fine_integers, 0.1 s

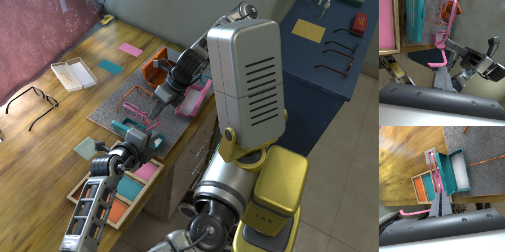R 338 -79 180, 33 37 -87, -8 -90 -42, 3. L 290 8 208, -8 -90 -42, -4 -42 91, 0. Base. Camera 33 500 961, 19 -59 -78, -90 -42 10
33825,-7917,18023,-26837,2080,-4292,312,28997,842,20779,20047,-887,-562,0,0,0,0

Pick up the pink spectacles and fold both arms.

33850,-7926,18043,-26837,2076,-4300,27,31983,451,20096,20034,-915,-605,31,-4,2,3
